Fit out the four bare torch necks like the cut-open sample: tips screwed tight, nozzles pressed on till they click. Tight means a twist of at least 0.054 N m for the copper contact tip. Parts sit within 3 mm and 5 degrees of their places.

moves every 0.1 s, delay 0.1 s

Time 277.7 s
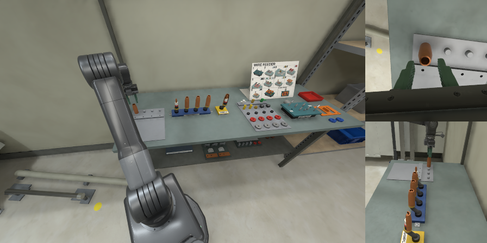C545 R413634431500600500594500534041e439542349

hold
hold
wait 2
R501499500
hold
hold
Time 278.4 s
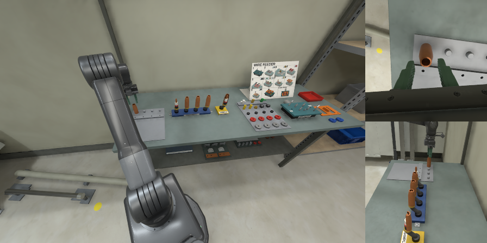C545 R413634432500600500594500534041e439542349

hold
R500509498
R500519499
R500525499
R501525499
R501521499
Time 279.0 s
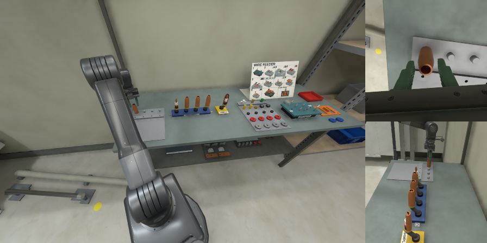C545 R413642432500600499594500534041e438544351

R500515499
R500508499
hold
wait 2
R500499499500500500460
hold
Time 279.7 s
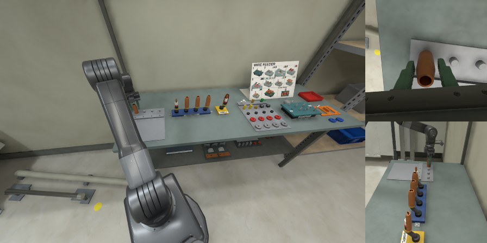C545 R413648432500600499594500534041e437547353

hold
hold
hold
hold
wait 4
R501493499
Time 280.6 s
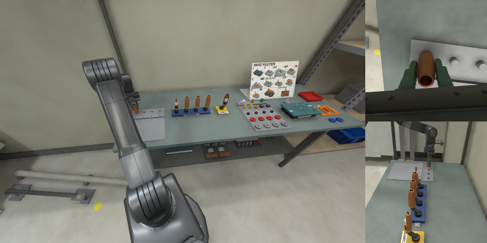C545 R413648432500600499594500534030e437547353

R501482499
R505468499501501500500
R513458498500503500500
R524455497500504500500
R534460495500504500500
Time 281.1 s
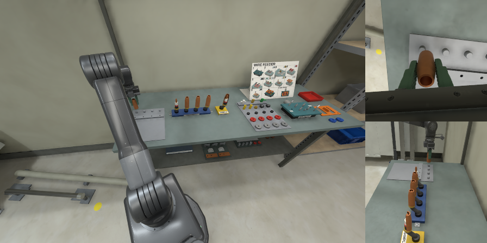C545 R417634431500600500595500532030e440542349

R541466494500505500500
R544471494500506500500
R546475494500507500500
R548477494500507499500
R549479493500507499500
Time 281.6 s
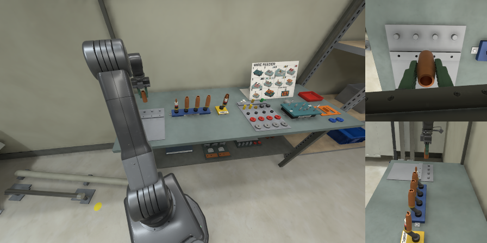C545 R439618429500600500598500521030e452531342

R549481493500508500500
R550483493500508500500
R550484493500507500500
R550486493500507499500
R551488493500507499500
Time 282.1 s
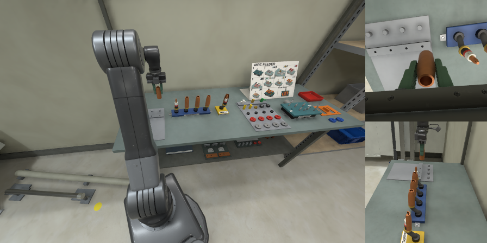C545 R466609426499600500600501508030e464525337

R549491493500507500500
R546493493500506500500
R538497494500504499500
R525501496500504499500
R513503497
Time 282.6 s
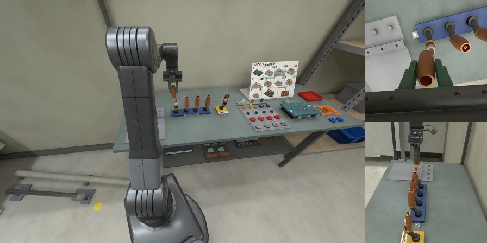C545 R489606423500600500600500497030e473524334

R504501498500501500500
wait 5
R499498498
hold
hold
hold
R499506498
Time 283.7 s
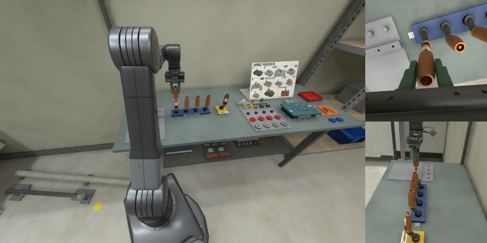C545 R491607423500600500600500495030e475524335

R499515499
R500521499
R500522498
R500521498
R499520498
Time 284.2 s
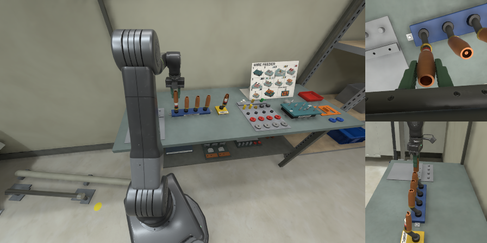C545 R491617423500600500600500495030e475525337

R499518499
R500516499
R500513499
R500511498
R499511498
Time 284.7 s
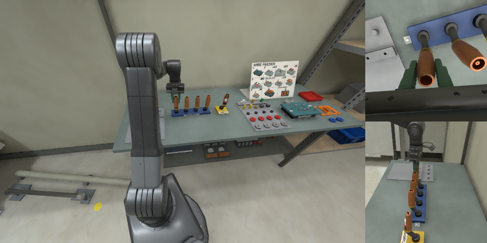C545 R491626423500600500600500495030e475527340

R499511498
R499511498
R500511499
R500504499
R500501499
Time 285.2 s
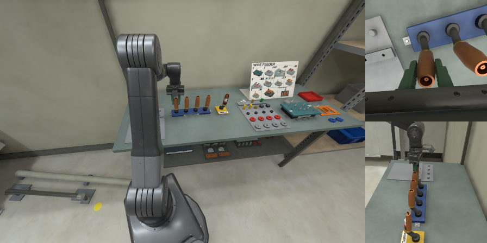C544 R491628423500600500600500496030e475528342

R500498499
R500496499
hold
hold
R500496498500500500516
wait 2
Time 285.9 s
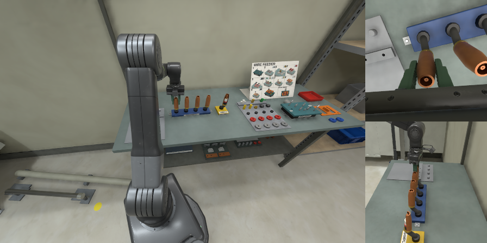C545 R491628423500600500600500496030e475528341

hold
hold
R499499499
R499497499
R499490499
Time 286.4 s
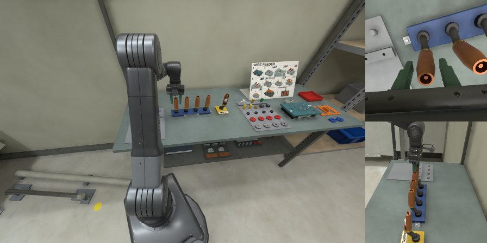C545 R491627423500600500600500496046e475528341

R500480498
R500471498
R500464498
R499462497
R499464490
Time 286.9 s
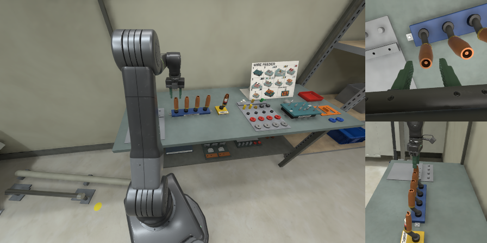C545 R491614423500600500600500496046e475525337

R498466480
R498472472
R498481470
R498490475
R498496482
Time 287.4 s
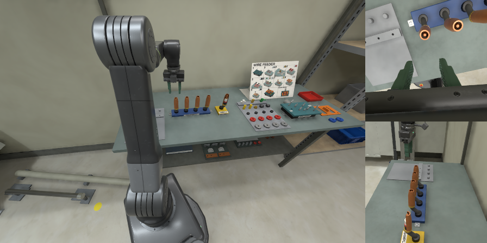C544 R490600412500600500600500496046e474518325

R499498489
hold
hold
hold
hold
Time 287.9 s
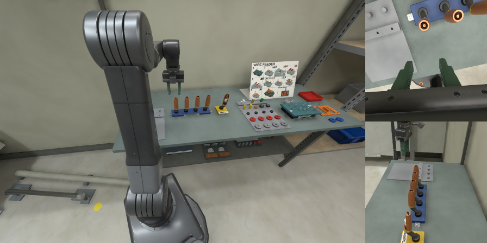C544 R490599408500600500600500496046e474517320

hold
hold
hold
hold
hold
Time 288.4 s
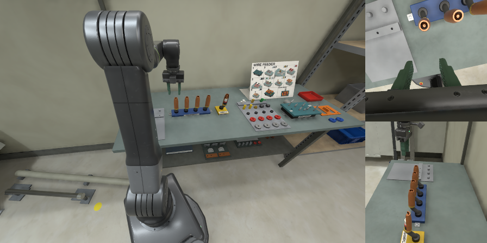C544 R490599408500600500600500496046e474517320

hold
hold
hold
hold
hold
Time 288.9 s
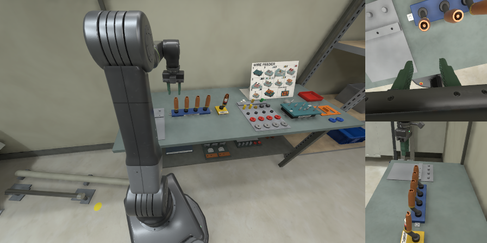C544 R490599408500600500600500496046e474517320

done
